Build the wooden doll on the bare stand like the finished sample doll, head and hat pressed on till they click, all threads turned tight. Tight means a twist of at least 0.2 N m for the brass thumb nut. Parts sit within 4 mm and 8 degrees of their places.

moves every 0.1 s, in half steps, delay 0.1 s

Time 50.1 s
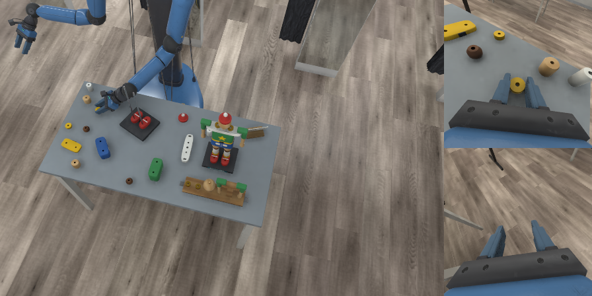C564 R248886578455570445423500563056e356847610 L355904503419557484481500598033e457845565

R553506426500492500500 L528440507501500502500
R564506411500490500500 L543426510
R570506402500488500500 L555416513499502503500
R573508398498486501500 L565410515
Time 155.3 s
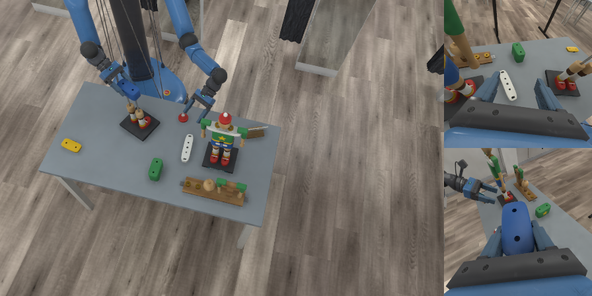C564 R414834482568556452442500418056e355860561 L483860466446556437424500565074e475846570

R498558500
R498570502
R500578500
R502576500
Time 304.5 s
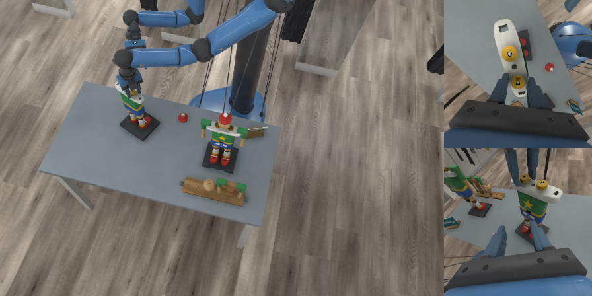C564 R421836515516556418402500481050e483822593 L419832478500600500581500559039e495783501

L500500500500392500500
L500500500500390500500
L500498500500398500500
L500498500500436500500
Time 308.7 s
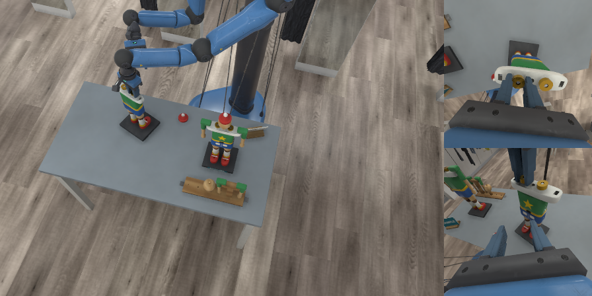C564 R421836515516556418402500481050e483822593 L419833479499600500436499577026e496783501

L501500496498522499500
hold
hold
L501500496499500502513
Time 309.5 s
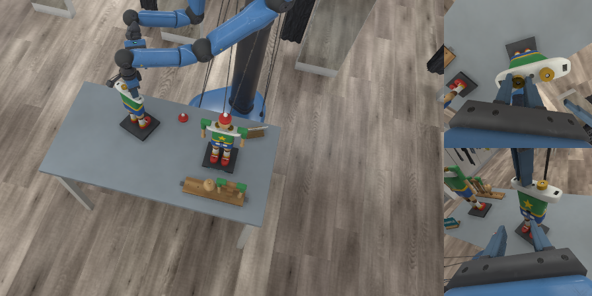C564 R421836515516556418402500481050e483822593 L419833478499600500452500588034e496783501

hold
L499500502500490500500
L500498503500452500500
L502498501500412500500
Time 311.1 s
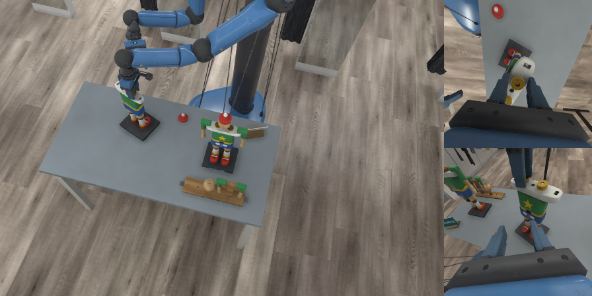C564 R421836515516556418402500481050e483822593 L419833478499600500480499402039e496783501

L500498500500390500500
L502498501502390501500
L502500501502390501500
L500500500500390500500
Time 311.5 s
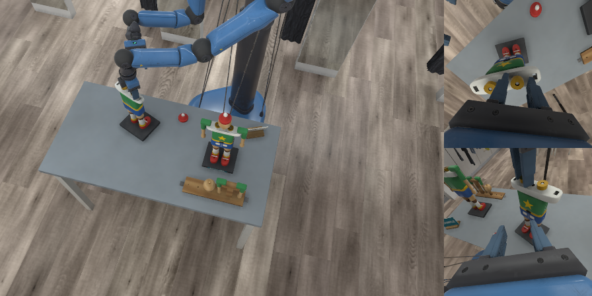C564 R421836515516556418402500481050e483822593 L419833478499600500567500426039e496783501

L500498500500392500500
L500498500502390501500
L500500500502390501500
L500500500500390500500
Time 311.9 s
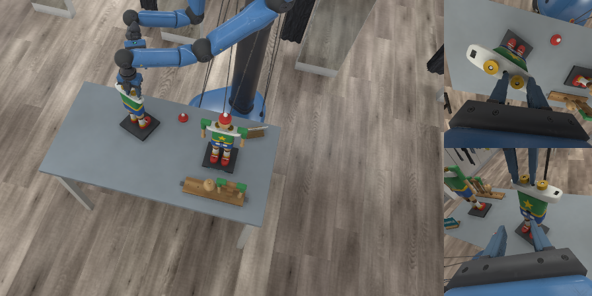C564 R421836515516556418402500481050e483822593 L419833478499600500600501500039e496783501

L500500500500390500500
L500500500500390500500
L502498501502390501500
L502498501502390501500
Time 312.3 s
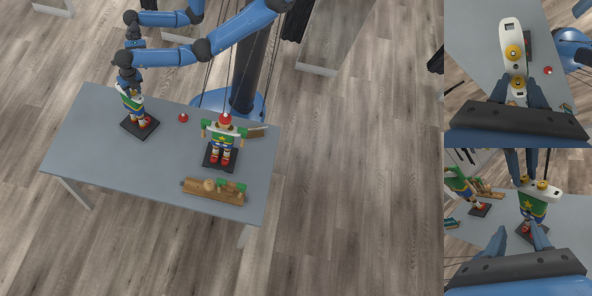C564 R421836515516556418402500481050e483822593 L419833478500600500574500567039e495783501

L500500500500392500500
L500500500500398500500
L500500500500436500500
L500500500500478500500
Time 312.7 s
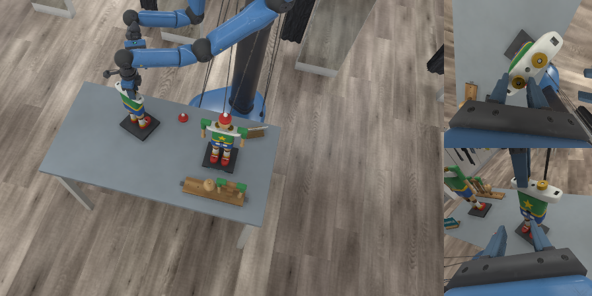C564 R421836515516556418402500481050e483822593 L419833478500600500497500600039e496783501

L500498500
L502498501500500500461
hold
L500500500
hold
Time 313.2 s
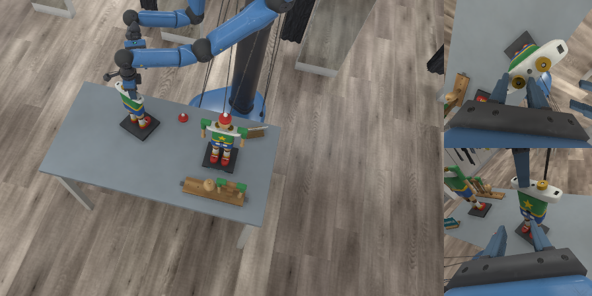C564 R421836515516556418402500481050e483822593 L419833478500600500492500600039e496783501

hold
hold
L501500498500508500500
L501500498500546500500
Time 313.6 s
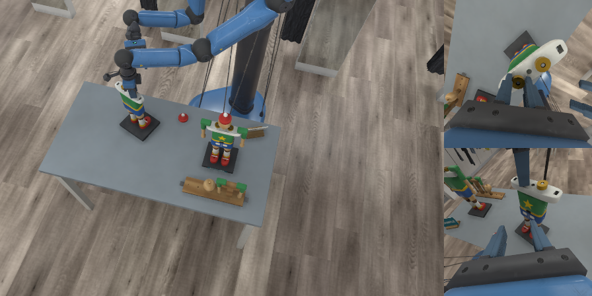C564 R421836515516556418402500481050e483822593 L419833478500600500493500600026e496783501

L501500498500588500500
L501500498500606500500
L501500498500610500500
L500500500500610500500
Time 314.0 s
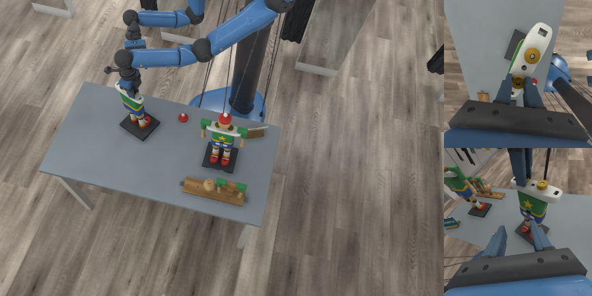C564 R421836515516556418402500481050e483822593 L419833478500600500555500584026e495783501

L500500500500610500500
L502500501499610502500
L503500500499610502500
L503500500500610500500
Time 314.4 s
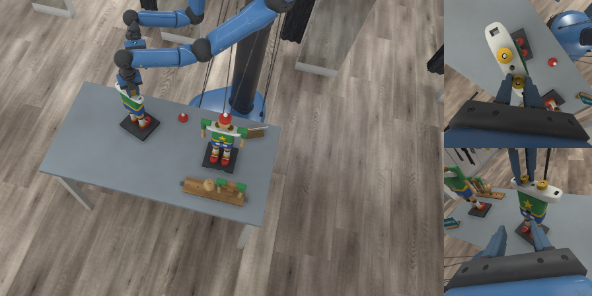C564 R421836515516556418402500481050e483822593 L419833478499600500599501515026e496783501

L503500500498610499500
L504500501498610499500
L504500501500610500500
L504500501500610500500
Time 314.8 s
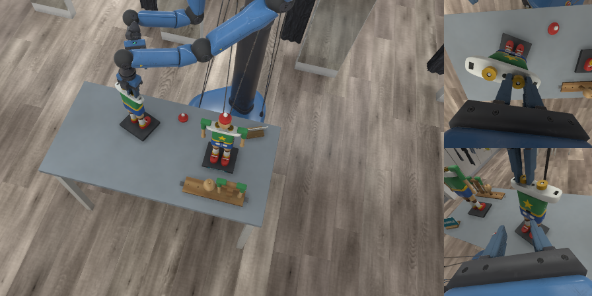C564 R421836515516556418402500481050e483822593 L419833478499600500578500437026e496783501

L504500501498610499500
L506500499498610499500
L506500499498610499500
L506500499498610499500
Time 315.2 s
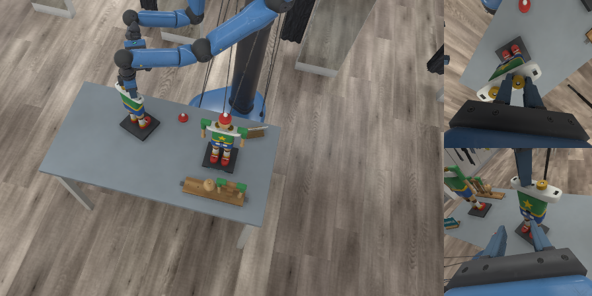C564 R421836515516556418402500481050e483822593 L418833478499600500505500400026e496783501

L506500499498610499500
L506500499498610499500
L505500496498610499500
L505500496498608499500
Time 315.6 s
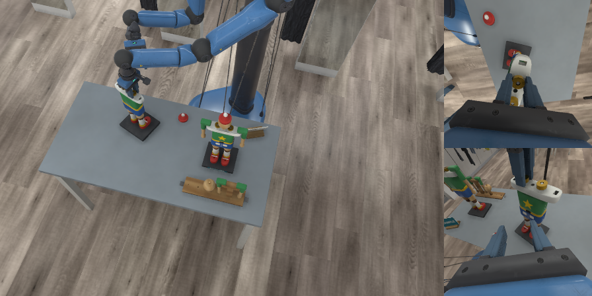C564 R421836515516556418402500481050e483822593 L419833478499600501429500429026e495783501

L505500496497608500500
L505500496497610500500
L505500496498610499500
L503500495498610499500
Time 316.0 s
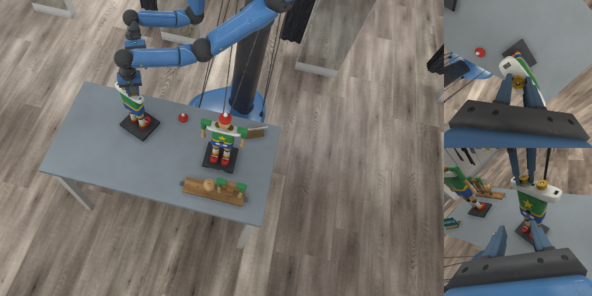C564 R421836515516556418402500481050e483822593 L419833479500600500400500505026e496783501

L502500497498610499500
L502500497498610499500
L502500497500602500500
L502500497500564500500
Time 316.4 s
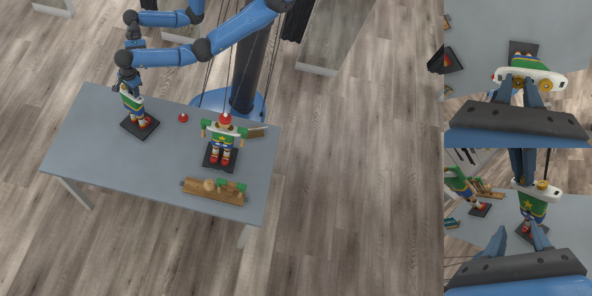C564 R421836515516556418402500481050e483822593 L419833478500600500429500570026e495783501

hold
hold
L502500497499500502500
hold
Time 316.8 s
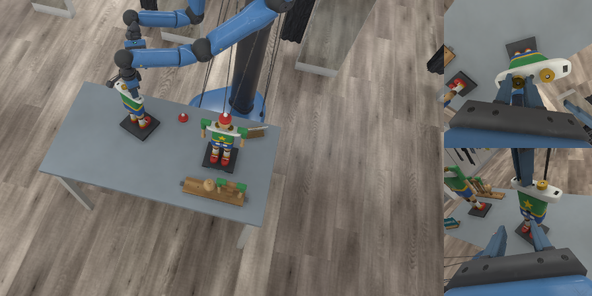C564 R421836515516556418402500481050e483822593 L419833478500600500452500588026e496783501

hold
L502500497500498500512
hold
hold
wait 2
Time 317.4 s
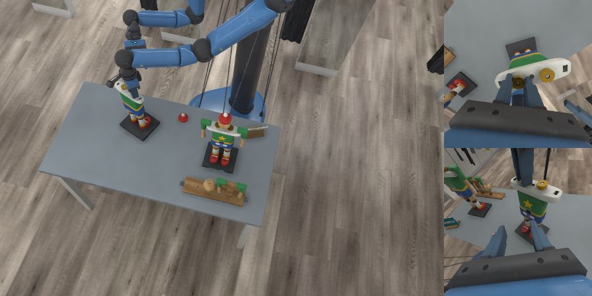C564 R421836515516556418402500481050e483822593 L419833478499600500452500588036e496783501

hold
L499498502500492500500
L499498502500454500500
L499500502500412500500
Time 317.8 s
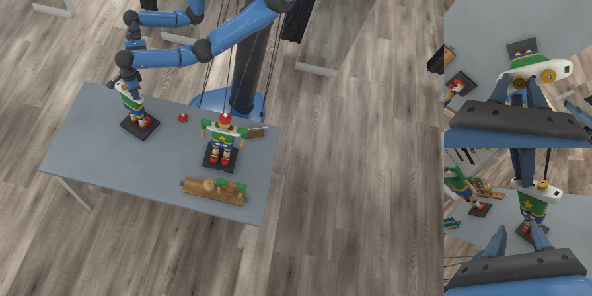C564 R421836514516556418402500481050e483822593 L419833478499600500445500584038e496783501

L500500500500394500500
L500500500500390500500
L500498500500390500500
L502498501500390500500
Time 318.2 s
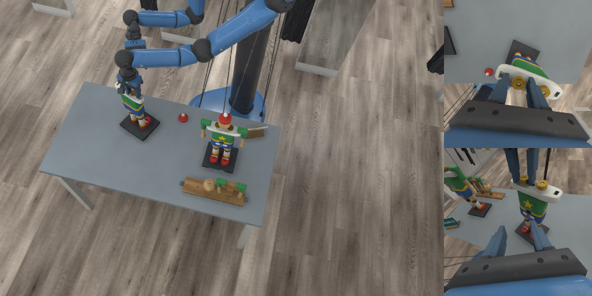C564 R421836515516556418402500481050e483822593 L419833478499600500405499530038e496783501

L502500501500390500500
L500500500502390501500
L500500500502390501500
L501500498501390498500
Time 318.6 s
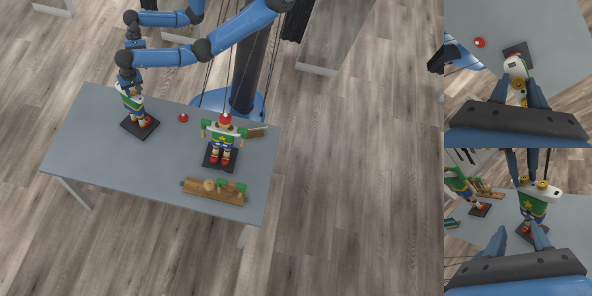C564 R421836515516556418402500481050e483822593 L419833478499600500420499440038e496783501

L500500500501390498500
L500498500500390500500
L502498501500392500500
L502498501500390500500
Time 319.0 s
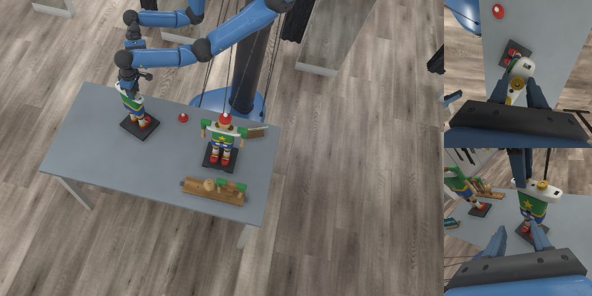C564 R421836515516556418402500481050e483822593 L419833478500600500490500400038e496783501

L500500500500390500500
L500500500500390500500
L500500500500390500500
L500498500500390500500
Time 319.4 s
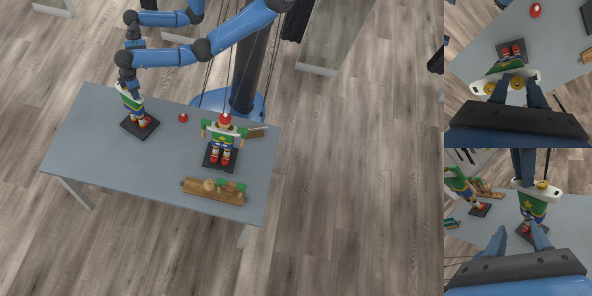C564 R421836515516556418402500481050e483822593 L419833478500600500559500419038e495783501

L500498500499390502500
L500500500500390503500
L502500501502390501500
L502500501500390500500
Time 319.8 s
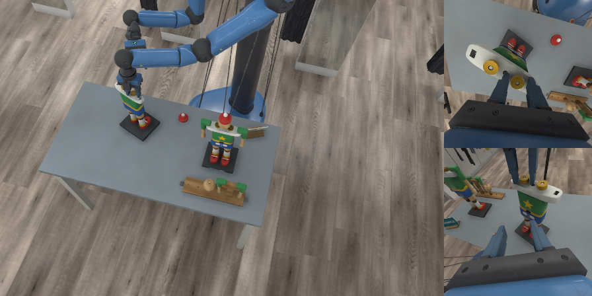C564 R421836515516556418402500481050e483822593 L419833478499600500600501500038e496783501

L500500500500390500500
L500500500500390500500
L500498500500390500500
L500498500502390501500
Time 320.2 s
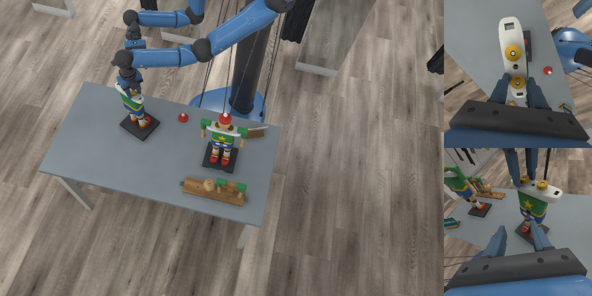C564 R421836515516556418402500481050e483822593 L419833478500600500567500575038e495783501

L500500500502390501500
L501500498500398500500
L500500500500436500500
L502498501500478500500
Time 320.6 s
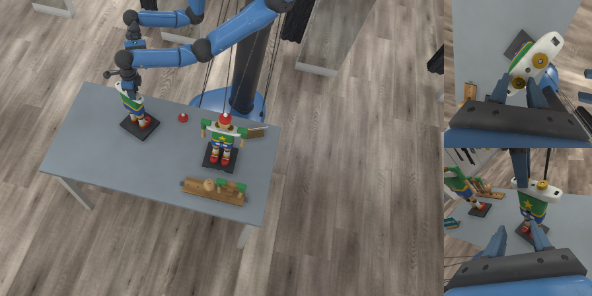C564 R421836515516556418402500481050e483822593 L419833478500600500496500600038e496783501

hold
L500500500500500500462
hold
hold
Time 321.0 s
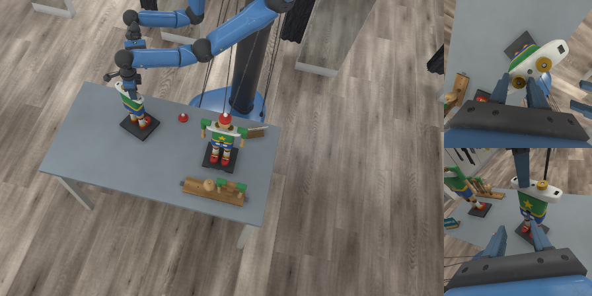C564 R421836515516556418402500481050e483822593 L419833478500600500492500600037e496783501

hold
hold
hold
L501498498500508500500
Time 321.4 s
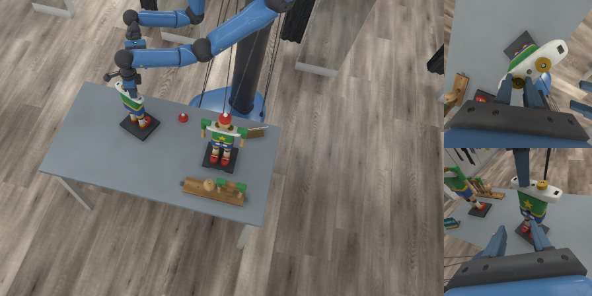C564 R421836515516556418402500481050e483822593 L419833478500600500492500600026e496783501

L501498498500544500500
L501498498500582500500
L501500498499600502500
L501500498499604502500
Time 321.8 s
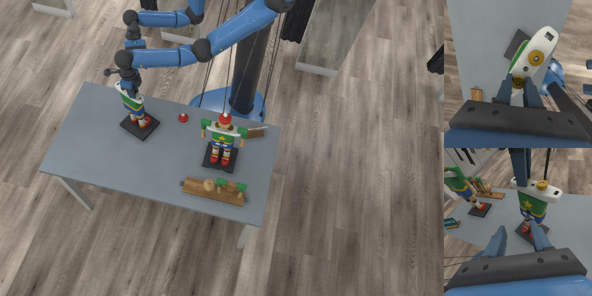C564 R421836515516556418402500481050e483822593 L419833478500600500543500590026e496783501

L501500498498604499500
L500500500498604499500
L502500501500604500500
L502500501500604500500
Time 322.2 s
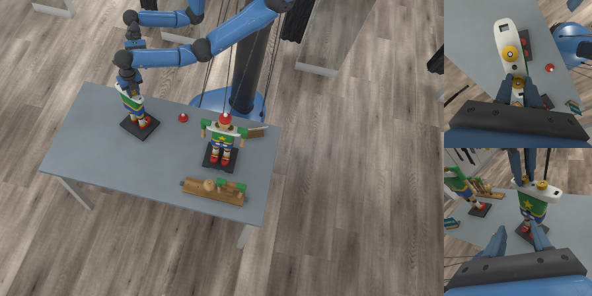C564 R421836515516556418402500481050e483822593 L419833478500600500591500542026e495783501

L503500500500604500500
L503500500500602500500
L504500501500590500500
L504500501500578500500
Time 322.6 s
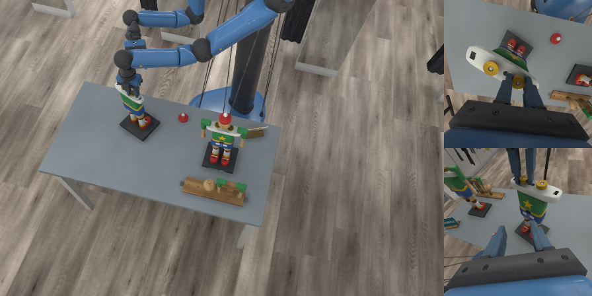C564 R421836515516556418402500481050e483822593 L419833478500600500592500461026e495783501

L504498501500572500500
L504498501500570500500
L504498501500570500500
L504498501500572500500
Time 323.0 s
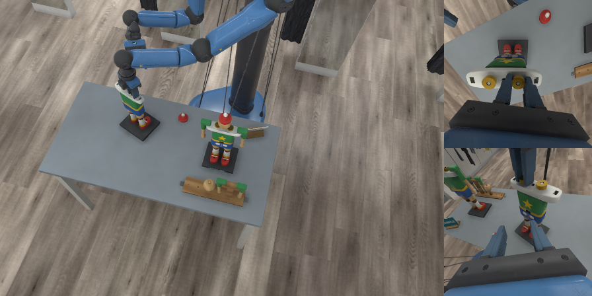C564 R421836515516556418402500481050e483822593 L419833478500600500565500424026e495783501

L504500498500572500500
L502500497498572499500
L502500497498572499500
L501500498500572500500
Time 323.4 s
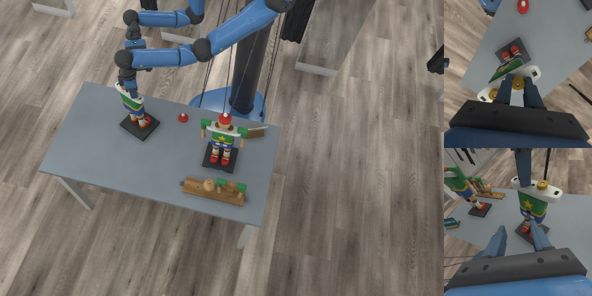C564 R421836515516556418402500481050e483822593 L419833478500600500510500400027e495783501

L501500498500572500500
L501500498499566502500
L501498498499542502500
hold
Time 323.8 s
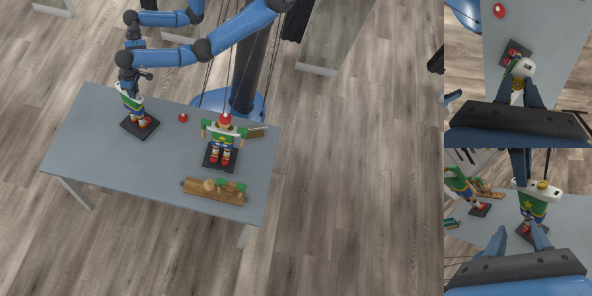C564 R421836515516556418402500481050e483822593 L419833478499600500467500406026e496783501

hold
hold
L500498500500502500510
hold
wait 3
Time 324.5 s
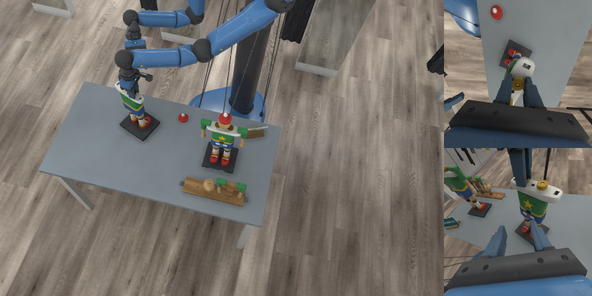C564 R421836515516556418402500481050e483822593 L419833478500600500466500406026e496783501

L500500500
hold
hold
L500492500
L502476501
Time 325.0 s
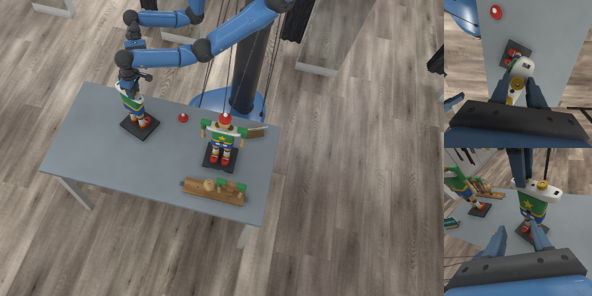C564 R421836515516556418402500481050e483822593 L419833478499600500465500406036e496783501

L503466495500496500510
L506466485498486499500
L509472470500474497500
L513482458500464497500
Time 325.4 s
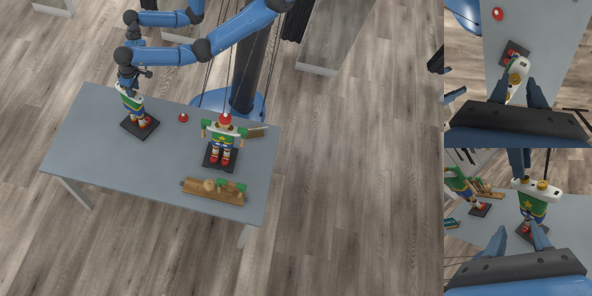C564 R421836515516556418402500481050e483822593 L420826475500600500475500403046e495781499

L519492442500454497500
L526498430500444497500
L529502422501438498500
L534506418501436498500
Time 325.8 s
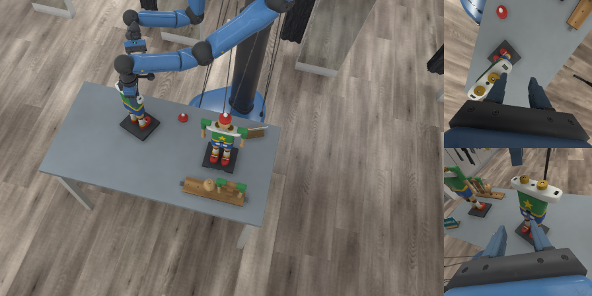C564 R421836515516556418402500481050e483822593 L425825460502600500516500401046e496779491

L538506416500434500500
L541508416498434499500
L547510413498434499500
L554508411500434500500
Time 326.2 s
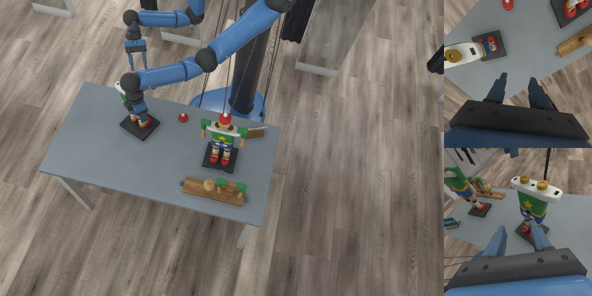C564 R421836515516556418402500481050e483822593 L434827441502600501562499421046e501778482

L565508409500434500500
L574508410503436500500
L583508412507438497500
L591506418511440495500
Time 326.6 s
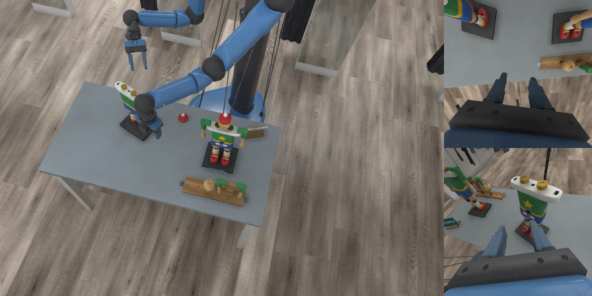C564 R421836515516556418402500481050e483822593 L450829421502600505592500460046e509778471

L595506425516444494500
L599506433521446495500
L601506437523446499500
L605510442524446500500
